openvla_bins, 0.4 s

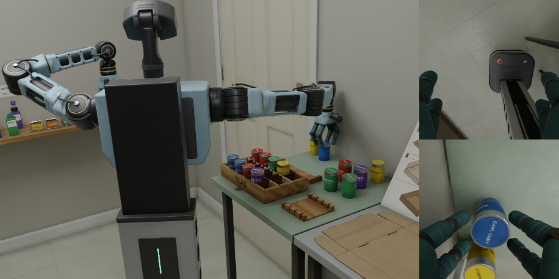R 474 10 1695, 6 95 31, -89 20 -42, 42, tips 19 -29 131, 19 29 131, -19 30 131, -19 -30 131. L -363 -114 1558, 7 95 31, 100 -5 -6, 112, tips 19 66 131, 19 -66 131, -19 -66 131, -19 66 131. Base. Camera 649, -7 -95 -31

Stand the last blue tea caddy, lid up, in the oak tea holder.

128 130 129 128 128 128 67 128 130 128 128 125 128 128 125 128 128 131 128 128 128 128 128 128 128 255 128 128 128 128 128 128 128 128 128 128 128 128 128 128 128
